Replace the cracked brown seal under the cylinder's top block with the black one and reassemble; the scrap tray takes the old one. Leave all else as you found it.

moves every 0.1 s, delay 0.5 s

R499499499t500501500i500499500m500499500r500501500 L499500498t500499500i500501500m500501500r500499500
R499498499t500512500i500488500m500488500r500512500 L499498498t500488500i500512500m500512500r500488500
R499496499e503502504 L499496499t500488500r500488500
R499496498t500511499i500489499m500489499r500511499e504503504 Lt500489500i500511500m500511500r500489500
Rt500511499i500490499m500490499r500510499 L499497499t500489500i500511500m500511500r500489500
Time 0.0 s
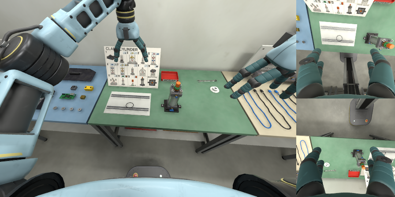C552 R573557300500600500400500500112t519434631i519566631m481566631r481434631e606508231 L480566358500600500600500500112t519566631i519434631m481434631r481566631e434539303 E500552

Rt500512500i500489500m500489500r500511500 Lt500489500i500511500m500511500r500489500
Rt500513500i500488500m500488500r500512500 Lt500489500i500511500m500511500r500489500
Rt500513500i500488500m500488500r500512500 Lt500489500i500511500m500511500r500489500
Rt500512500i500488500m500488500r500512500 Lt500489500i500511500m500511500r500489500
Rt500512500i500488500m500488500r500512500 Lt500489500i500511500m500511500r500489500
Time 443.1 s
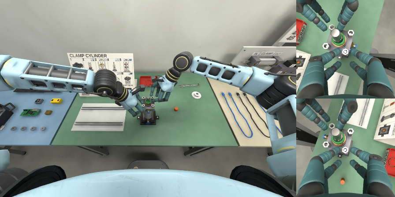C554 R509613331458589484463500593022t519480631i519519631m481518631r481481631e596562295 L489614315542589516536500407022t518519631i519481631m481481631r481519631e396538287 E500554

Rt500506499i500496500m500495500r500506499 L504499496501481499500t500496500i500504500m500505500r500495500
Rt500501500i500495500m500495500r500504500 L502499497501493500500t500496500i500504500m500505500r500495500
Rt500503499i500496499m500497499r500504499 L500500498t500496500i500504500
Rt500506498i500492497m500493497r500508497 L500500499t500498500i500501500m500501500r500499500
R500500499t500507497i500492496m500493496r500508496 Lt500499499i500505498m500504498r500496498
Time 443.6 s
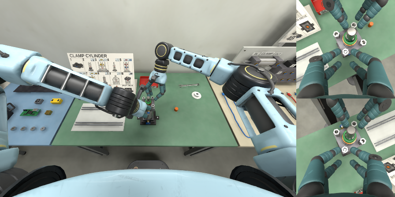C555 R506614334484589457406499534018t519483631i519518631m481517631r481483631e573562304 L491614312518590541592500460019t518518631i519482631m481483631r481517631e410534294 E500554

Rt500508497i500491496m500493497r500507497 Lt500496498i500510496m500508496r500492496
R501500499500507500500i500492497 L499500500500507500500i500509496
R504500498500524500500 L496500501500524500500t500496499i500509497m500506498r500494498
R506499496500534500500 L494499502500534500500
R505499496500528500500 L495499501500528500500i500509497
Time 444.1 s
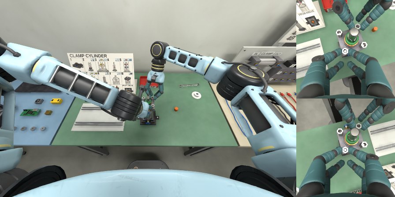C554 R505613334489589456403499524009t519487631i519512630m481510629r481492630e568561305 L492614312513589543595500470011t518513631i519485631m481488631r481512631e415534297 E500554

R503499498
R501499499499506500500
hold
hold
hold
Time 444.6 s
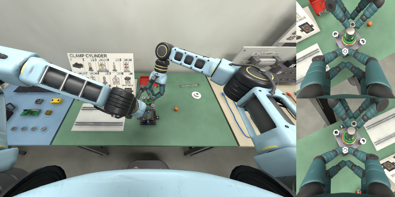C554 R506614333479590461412500547008t519487631i519512630m481507628r481494628e574562304 L491614313523589539585500448009t518512630i519487631m481493629r481507629e409535294 E500554

hold
R503500497500519500500e519498494 L498500502500518500500e488499492
R506500494500538500500 L495500504500535500500
R507499491500552501500 L494500507500549499500
R506499489500554501500 L495499508501550499500
R504499492500540501500 L497499506501537499500
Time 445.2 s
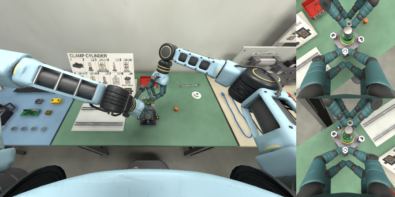C554 R507614333475589462416500554008t518487631i519512630m481507628r481494628e578563303 L490614313527589536581500441009t518512630i519487631m481494629r481507629e405535292 E500554

R502499495499523501500
hold
hold
L501499499500501500500
hold
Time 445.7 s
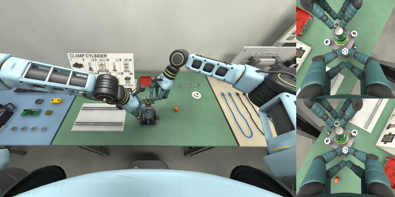C554 R508614331459589481457499590008t518487631i519512630m481507628r481494628e591562298 L489614315541589518541500409009t518512630i519487631m481494629r481507629e398536287 E500554

hold
hold
R500499499501499500500t500505498i500494498m500498499r500502499
R500499500501495500500t500502500i500498500m500499500r500501500
R498499503501478500500t500499500i500501500m500501500r500499500e481499512
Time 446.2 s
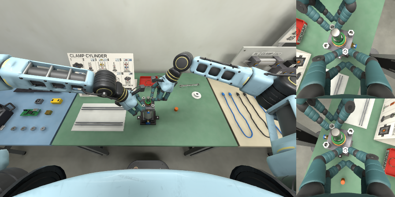C554 R509614330457589486470500595008t518487631i519512630m481507628r481494628e596562295 L488614315543589514531500405009t518512630i519487631m481494629r481507629e396537286 E500554

R496500506500460500500t500497500i500503500m500503500r500497500
R493500508500447500500t500495500i500505500m500505500r500495500
R491500508500441500500t500494500i500505500m500508501r500491501
R490499506500439500500i500504500m500508502r500491502
R490499503500441500500t500505500i500496500m500500502r500500502e435494517
R493499500500458500500t500505500i500496500m500499502r500501502 Le501497500
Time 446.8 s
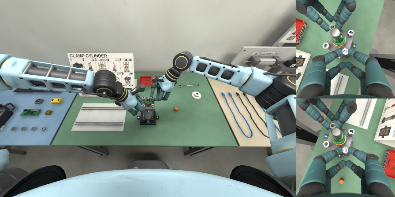C554 R509614331458589484463499593010t518486631i519513631m481508629r481493629e595562296 L489614315544589514531500405009t518512630i519487631m481494629r481507629e396537286 E500554

R496498499501477499500t500505500i500496500m500497501r500503501
R500499498501491499500t500501500i500499500m500501500r500501500
R501499499t500504498i500495498m500496498r500505498
Rt500507497i500492496m500492496r500509496
Ri500492497m500492497
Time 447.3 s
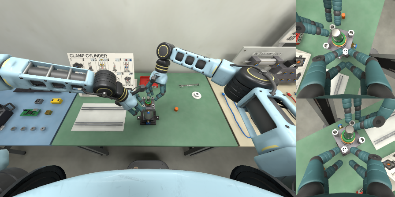C555 R506614334482589458407499538020t518481631i519517631m481516630r481485630e572562304 L489614315543589514531500405009t518512630i519487631m481494629r481507629e397537286 E500554

Rt500506498m500494498
R501499498500503500500
R504499497500519500500
R507499496500533500500
R507499496500531501500
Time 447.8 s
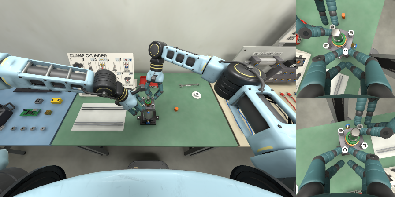C554 R505613334492589456402500518010t518486631i519512630m481511629r481491630e566560306 L489614315543589514531500405009t518512630i519487631m481494629r481507629e397536286 E500554

R505499497500519501500
hold
R501499499499503500500
hold
hold
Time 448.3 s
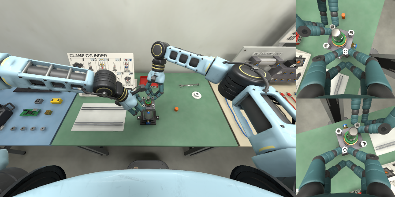C555 R506613333485589458406500533009t518486631i519511630m481507628r481494628e571561305 L489614315544589514531500405009t518512630i519487631m481494629r481507629e397536286 E500554

hold
R499499499500492500500t501512495i500483492m500488494r500512494 L501500498500498500500t500491496i500515494m500511495r500489495
R497499500501485500500t501521489i500470482m500475484r500525484 L501500498500496500500t500484492i500525487m500520488r500480488
R497499500500486500500t501531480i500458465m500464469r500536469 L501500498500496500500t500476486i500536476m500530478r500470478
R499499499500493500500t500531480i500458464m500464468r500536468 L501499498500499500500t500476486i500536475m500531477r500469477
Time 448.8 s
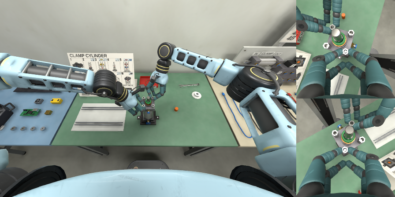C554 R507613333478589461413500549009t518487630i519512630m481507628r481494628e576562304 L489614315544589514531500405009t518512630i519487631m481494629r481507629e397536286 E500554

R502499498500508500500 L500499500501509500500t500475485i500537473m500532475r500468475
R504499497500518500500i500459465m500464469 L500499502501518500500i500538473
R504499497500518500500 L500499502500518500500i500538472
Lr500468474
Li500539472m500532474r500467474
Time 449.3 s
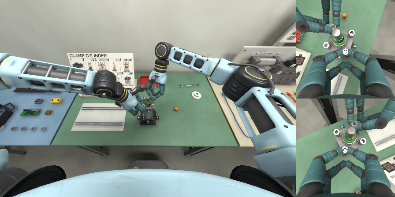C554 R506614333482589458408500538006t519488630i519510630m481505628r481496628e572562304 L489614315543589515534499406006t518511629i519488630m481495628r481505628e397536286 E500554

hold
R500499499500501500500 Lt501475485
Re498497501
hold
hold
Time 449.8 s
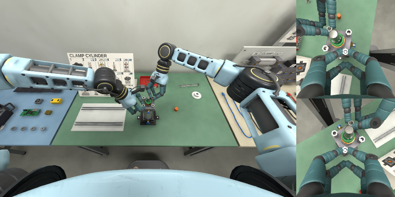C555 R507614333477589461414500552006t518488630i519510630m481505628r481496628e577563303 L488614316545589508518500402006t518511629i519488630m481495628r481505628e396538286 E500554

hold
hold
Rt500517492i500476486m500479487r500521487 Lt500487494i500522489m500518489r500482489
Rt500499500i500499500m500501500r500501500 Lt500501500i500501500m500501500r500500501
Rt500498500i500502500m500502500r500498500 Lt500502500i500498500m500498500r500502500
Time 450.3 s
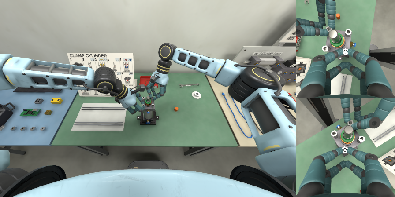C554 R507614333476589462415500553006t518488630i519510630m481505628r481496628e578562303 L488614316545589507516500401006t519511629i519488630m481495628r481505628e396538286 E500554

Rt500496500i500504500m500504500r500496500 Lt500504500i500496500m500496500r500504500
Ri500504500r500496500 Lt500506500i500495499m500492500r500508500
Rt500498500m500502500r500497500 Lt500507501i500494500m500491501r500509501
Ri500503500m500505501r500494501 Lt500503501i500497500m500491502r500509502
Ri500503501m500507502r500492502 Lt500501501
R502498499500502500500t500499501i500503501m500507502r500492502 L500499497500495500500m500496501r500504501
R503496499500506500500t500498501i500503501m500506502r500494502 L499497494500485500500
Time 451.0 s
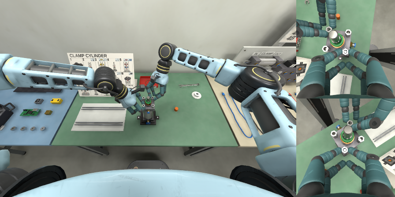C554 R507613333476589462415500553013t518484630i519513630m481509628r481493628e577562303 L489614316545589507516500401013t519514630i519485631m481492629r481508629e396538287 E500554

R506490501500508500500r500496501 L497490491500477500500
R509481504500509500500 L495480487501475500500e496480488
R524478507503506499500t501493500i500508500m500508500r500492500 L481474491500480503500
R545482510507501496500i500507500 L460472499497488509500
R564492511510497493500t500495500m500506500e536487485 L441472508493495514500
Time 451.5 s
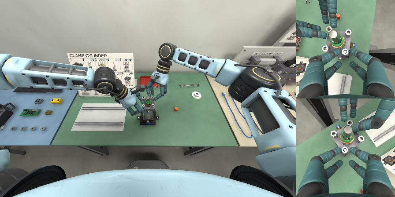C554 R507613333476589462416500554019t518482631i519517631m481516630r481484630e578562303 L488614316545589508519500402022t519519631i519481631m481482631r481518631e397538286 E500554

R574500511512494490500t500498500 L431473513491499516500
R570516510513493490500 L428473514490500517500e480501472
R558537508514492490500 L427473515490501518500e486499478
R544557505514492490500 L439477512492501515500e492497485
R531570503514493490500 L461486507494501510500
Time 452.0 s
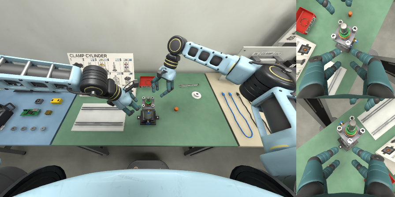C554 R516607337474591468421499561033t519475631i519524631m481524631r481476631e584559301 L480605314536591519545501411022t519519631i519481631m481481631r481519631e392532280 E500554

R523575502512494492500
R520578501 L494498500
R517565501
R511542499 L500499499500500501500
hold
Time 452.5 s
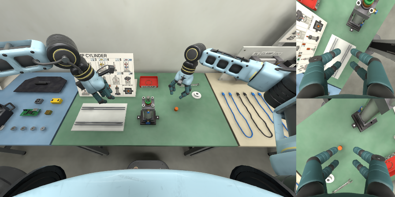C554 R541620341489598485415499553035t519474631i519526631m481526631r481474631e598558294 L451595320516598508546500411022t519519631i519481631m481481631r481519631e383533268 E500554

hold
hold
hold
hold
hold
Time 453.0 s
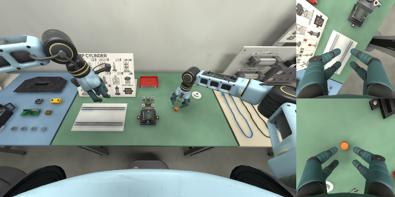C554 R548645342495600492413499549035t519474631i519526631m481526631r481474631e599568291 L449594320513599506545500411022t519519631i519481631m481481631r481519631e383533267 E500554

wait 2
L523504491504486495500t500498499i500503499m500503499r500497499
L545508483507473491500t500493498i500511497m500511497r500489497
L563511477510463488500t500497499i500504499m500504499r500495499
L569511474512460487500t500492498i500512496m500512496r500488496e530473524
L572512473514459487500t500504502i500495502m500495502r500505502
L571515474515460488500r500507502
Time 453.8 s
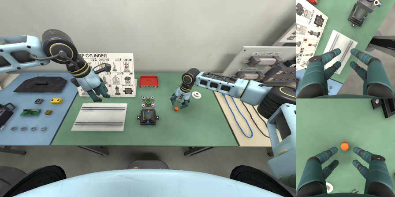C554 R548646342495600493413499549035t519474631i519526631m481526631r481474631e600569291 L449594320513599506545500411022t519519631i519481631m481481631r481519631e383533267 E500554

L564526485512469490500
L554537496508480493500
L537536503e555507535
L520528504
L508518502
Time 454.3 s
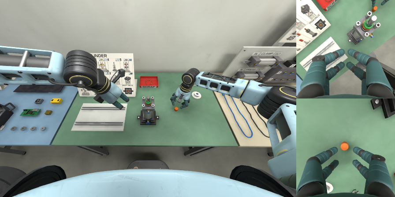C554 R548646342495600493413499549035t519474631i519526631m481526631r481474631e600569291 L471598313517595528581503442006t519513629i519490628m481490628r481510628e393525275 E500554

L502512499
L500506498501500499500
hold
L500501499
hold
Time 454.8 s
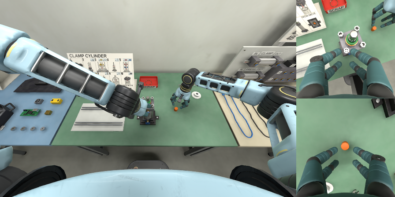C555 R548646342495600493413499549035t519474631i519526631m481526631r481474631e599569291 L491611312513590542595501468019t519518631i519483631m481483631r481518631e418520291 E500554

hold
hold
L499499499
hold
hold
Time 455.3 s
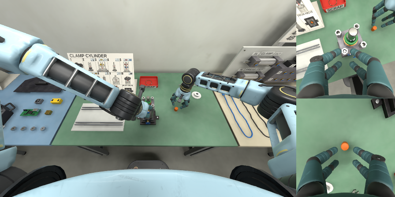C554 R548646342495600493413499549035t519474631i519526631m481526631r481474631e599569291 L492614312514589543595500468019t519518631i519483631m481483631r481518631e420522293 E500554

L499500499
L498500500500499500500t500494499i500505500m500505500r500496500
hold
Lt500495500r500496500
Lt500496500i500505500m500504500r500496500
Lt500501500i500499500r500496500
Lt500493497i500512495m500511496r500490496
Lt500479489i500531481m500529482r500472483
Lt500470481i500543467m500539468r500462469
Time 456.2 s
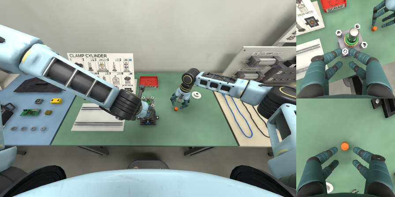C554 R548646342495600493413499549035t519474631i519526631m481526631r481474631e599569291 L491614312514589543595500469012t519514631i519485631m481486631r481515631e420522293 E500554

L499499499500502500500t500473483i500539470m500532474r500468475
L498499499500509500500t500474484i500538472m500531476r500469477
L496499500500517500500t500474485m500530476r500470477
L495499501500523499500t500475485
L494499501501525499500e477500489
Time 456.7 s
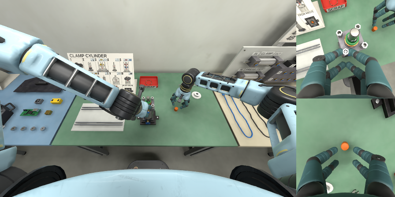C554 R548646342495600493413499549035t519474631i519526631m481526631r481474631e599569291 L491614312514589543595500469007t519512630i519488630m481495628r481506628e420522293 E500554

L496499500501518500500e484499492
L497499500501510500500e492498495
L499499499500504500500
hold
hold
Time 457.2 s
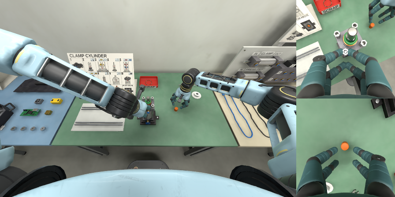C554 R548646342495600493413499549035t519474631i519526631m481526631r481474631e599569291 L491614313520589540589500455006t519511630i519489630m481496628r481505628e416523292 E500554

hold
hold
hold
hold
L499498498
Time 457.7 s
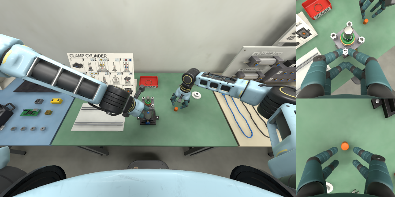C554 R548646342495600493413499549035t519474631i519526631m481526631r481474631e599569291 L490614313527589537581500441006t519511630i519489630m481496628r481505628e412522290 E500554

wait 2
L497498499500509500500
L496498501500519500500e481507493
R499499499 L495498502500526499500e472516492
R499499499 L495498503501529499500e468524493
L495498503501529499500e471530495
L496499504501530499500e475526495
L496499504500530500500e482520496
L497498504500529499500e488515497
